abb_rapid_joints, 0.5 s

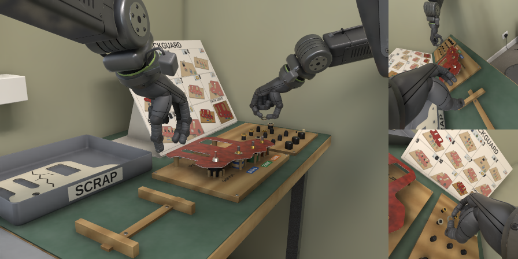R joints 64 57 -87 109 34 -50 59, 535 -206 62, 7 1 -100, 98 20 7, 5, tips 15 26 91, 15 49 92, 6 37 56, -8 34 51, -18 34 46. L joints 82 73 -104 129 83 -39 -14, 383 177 108, 0 0 -100, -38 92 0, 40, tips 13 -13 104, 20 -66 105, 6 -65 105, -8 -34 56, -18 -33 50. Torso joints 793. Base. Camera -68 461 273, 78 -57 -26, -59 -81 1
T_ROB_R: MoveAbsJ [63.8,57.3,-87.1,109.5,34.4,-49.8,59.2], vmax, fine, tool0;
T_ROB_R: g_MoveTo 5.1;
T_ROB_R: Set_thumb [14.6,25.6,90.5];
T_ROB_R: Set_index [15.5,49.3,92.1];
T_ROB_R: Set_middle [5.6,37.3,56.3];
T_ROB_R: Set_ring [-8.1,34.3,50.7];
T_ROB_R: Set_little [-18.0,33.9,45.8];
T_ROB_L: MoveAbsJ [82.3,72.8,-103.9,128.9,83.4,-38.8,-14.3], vmax, fine, tool0;
T_ROB_L: g_MoveTo 39.8;
T_ROB_L: Set_thumb [12.8,-13.1,104.3];
T_ROB_L: Set_index [19.6,-65.7,105.2];
T_ROB_L: Set_middle [5.5,-65.3,104.9];
T_ROB_L: Set_ring [-7.9,-33.9,55.6];
T_ROB_L: Set_little [-17.7,-32.6,50.0];
Set_torso [792.7];
Set_base [0.0,0.0,0.0];

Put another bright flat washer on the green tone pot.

T_ROB_R: MoveAbsJ [62.0,49.8,-89.4,122.6,27.5,-59.0,62.9], vmax, fine, tool0;
T_ROB_R: g_MoveTo 0.0;
T_ROB_R: Set_thumb [14.8,28.2,89.2];
T_ROB_R: Set_index [15.6,46.1,89.9];
T_ROB_R: Set_middle [5.6,36.8,56.7];
T_ROB_R: Set_ring [-8.1,33.9,51.0];
T_ROB_R: Set_little [-17.8,34.0,45.9];
T_ROB_L: MoveAbsJ [82.4,72.8,-103.9,128.9,83.5,-38.9,-14.3], vmax, fine, tool0;
T_ROB_L: g_MoveTo 39.4;
T_ROB_L: Set_thumb [13.0,-12.8,104.3];
T_ROB_L: Set_index [19.6,-65.1,105.2];
T_ROB_L: Set_middle [5.0,-66.1,104.9];
T_ROB_L: Set_ring [-8.7,-33.9,55.8];
T_ROB_L: Set_little [-17.5,-32.6,50.1];
